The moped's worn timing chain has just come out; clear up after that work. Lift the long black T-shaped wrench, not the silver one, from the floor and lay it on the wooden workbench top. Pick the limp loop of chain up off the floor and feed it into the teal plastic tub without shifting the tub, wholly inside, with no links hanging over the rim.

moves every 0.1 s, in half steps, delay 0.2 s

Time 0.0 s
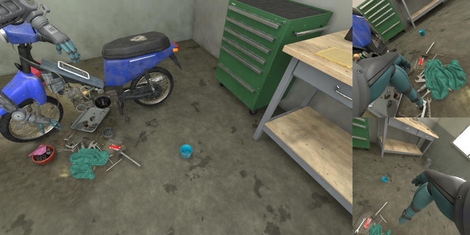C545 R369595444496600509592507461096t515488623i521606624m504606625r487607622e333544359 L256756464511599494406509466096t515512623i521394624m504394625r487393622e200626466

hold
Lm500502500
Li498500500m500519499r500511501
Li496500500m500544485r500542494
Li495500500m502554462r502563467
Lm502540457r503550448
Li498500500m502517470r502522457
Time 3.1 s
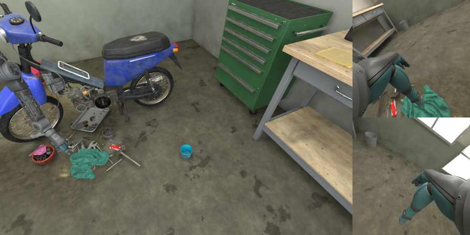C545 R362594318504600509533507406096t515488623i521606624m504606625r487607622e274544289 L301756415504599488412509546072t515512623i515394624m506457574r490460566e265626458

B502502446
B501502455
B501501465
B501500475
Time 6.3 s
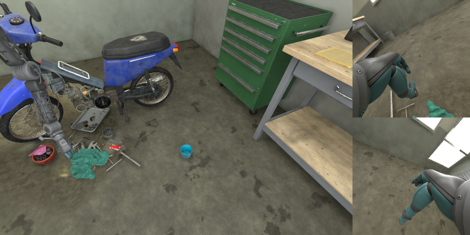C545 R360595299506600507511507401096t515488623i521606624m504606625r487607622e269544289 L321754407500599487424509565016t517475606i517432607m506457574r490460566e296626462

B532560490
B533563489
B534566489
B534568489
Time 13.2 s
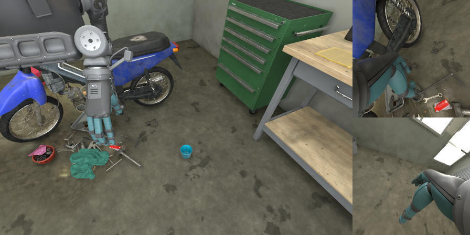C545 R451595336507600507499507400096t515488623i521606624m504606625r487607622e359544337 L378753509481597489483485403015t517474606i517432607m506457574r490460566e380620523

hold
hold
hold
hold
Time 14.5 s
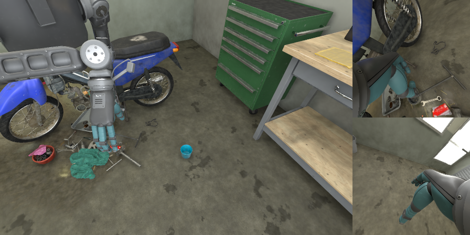C545 R452605335507600507499507400096t515488623i521606624m504606625r487607622e359554337 L378764510482598489484486402015t517474606i517432607m506457574r490460566e380630522

R500548500e500546500 L500546498e500546498
R500542500e500544500 L502542500e500544504
R500544500e500544500 L500544502e500544502
R500546500e500544500 L500546500e500546500
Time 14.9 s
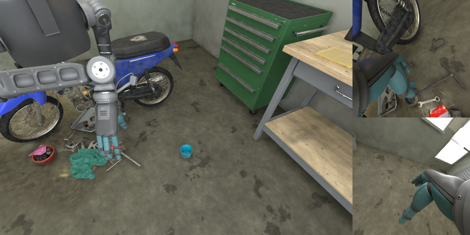C545 R452616335507600507499507400096t515488623i521606624m504606625r487607622e359564337 L378774510482598489484487402015t517474606i517432607m506457574r490460566e380640521

R500546500e500546500 L500548498e500546498
R500544500e500546500 L500546498e500546502
R500546500e500548500 L500546500e500546502
R500548500e500548500 L500546502e500546502
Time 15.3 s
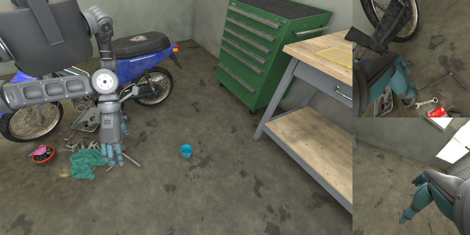C545 R452625335507600507499507400096t515488623i521606624m504606625r487607622e359573337 L378783509482598489484486402015t517474606i517432607m506457574r490460566e380649521

R500546500e500546500 L500546502e500546502
R500546500e500546500 L500546500e500546500
R500544500e500546500 L500544500e500544502
R500546500e500546500 L500546498e500546498
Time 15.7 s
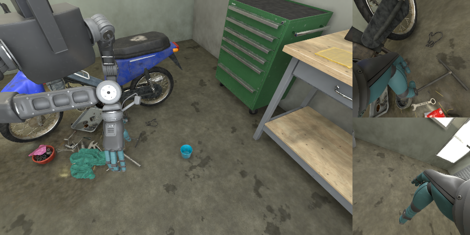C545 R452634335507600507499507400096t515488623i521606624m504606625r487607622e359582337 L378793510482598489484487402015t517474606i517432607m506457574r490460566e380658521

R500544500e500544500 L500544500e500544502
R500546500e500544500 L500546500e500546500
R500546500e500546500 L500546500e500546500
R500546500e500546500 L500546500e500546500
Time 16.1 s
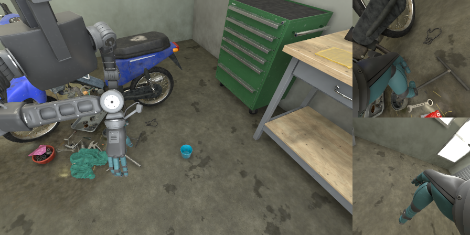C545 R452643335507600507499507400096t515488623i521606624m504606625r487607622e359591337 L378802510482598489484486402015t517474606i517432607m506457574r490460566e380667521

R500544500e500546500 L500544500e500544502
R500542500e500544500 L500544500e500544504
R500548500e500548500 L500548500e500546500
R500548500e500548500 L500546500e500546500
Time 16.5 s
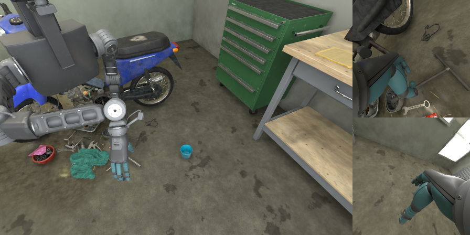C545 R452652335507600507499507400096t515488623i521606624m504606625r487607622e359601337 L378811510482598489484486402015t517474606i517432607m506457574r490460566e380677521

R500546500e500546500 L500546500e500544500
R500544500e500544500 L500544500e500544500
R500544500e500544500 L500544500e500544502
R500540500e500542500 L500540500e498542508
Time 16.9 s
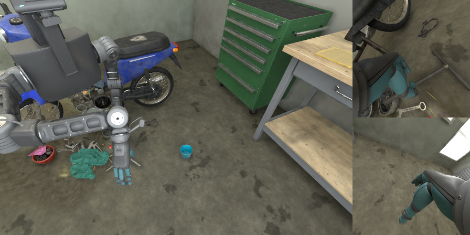C545 R452662335507600507499507400096t515488623i521606624m504606625r487607622e359610337 L378820510482598489484486402015t517474606i517432607m506457574r490460566e380686521

R500532500e500540500 L500534500e495540516
R500524500e500532500 L500526500e497530512
R500516500 L500516502e500518506
hold
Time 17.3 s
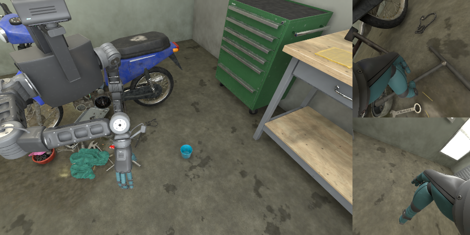C545 R451669336507600507499507400096t515488623i521606624m504606625r487607622e359618337 L378827510482598489484486402015t517474606i517432607m506457574r490460566e380694523

hold
hold
hold
hold
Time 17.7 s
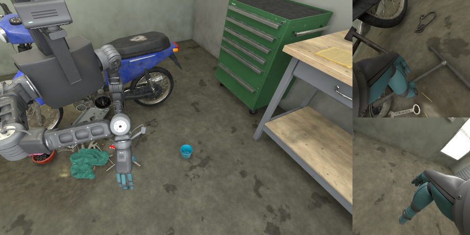C545 R452669335507600507499507400096t515488623i521606624m504606625r487607622e359619337 L378828510482598489484486402015t517474606i517432607m506457574r490460566e380694523

L500522502
L500542504500502502500
L500550500
R500500498 L500542498
L500524498
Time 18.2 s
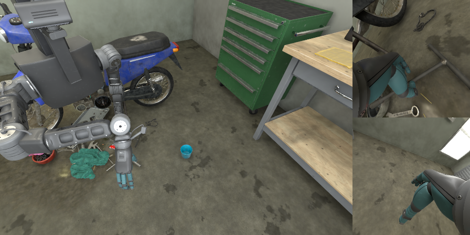C545 R451670336507600507499507400096t515488623i521606624m504606625r487607622e359619337 L378833511481598489484486402015t517474606i517432607m506457574r490460566e382698515

hold
hold
L498500504
hold
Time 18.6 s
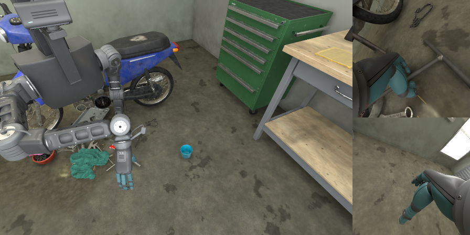C545 R452669335507600507499507400096t515488623i521606624m504606625r487607622e359619337 L378837510481598489484486402015t517474606i517432607m506457574r490460566e384699509

Lt500496500i500505500
hold
Lt500496500i500505500
Li500505500
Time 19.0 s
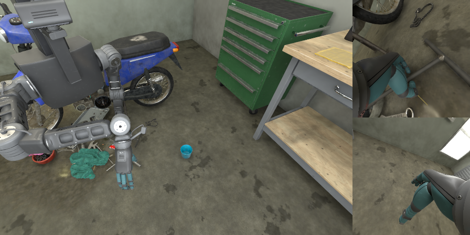C545 R452669335507600507499507400096t515488623i521606624m504606625r487607622e359619337 L378837510481598489484486402012t517473606i517434608m506457574r490460566e384699509

Lt500498500i500505500
Lt501498500i501505500
Lt501497500i501505500
Lt500502500i501505500
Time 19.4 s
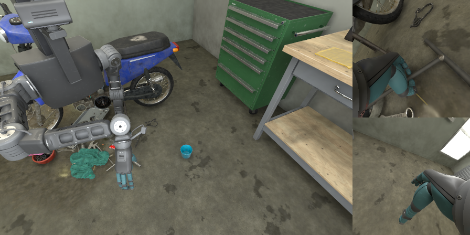C545 R451670336507600507499507400096t515488623i521606624m504606625r487607622e359619337 L378837510481598490484486402006t517469607i518440608m506457574r490460566e384699509

Li501505500
Lt500497498i500503498
Lt501488495i501509494m500500497r500500497
Lt502481491i503514489
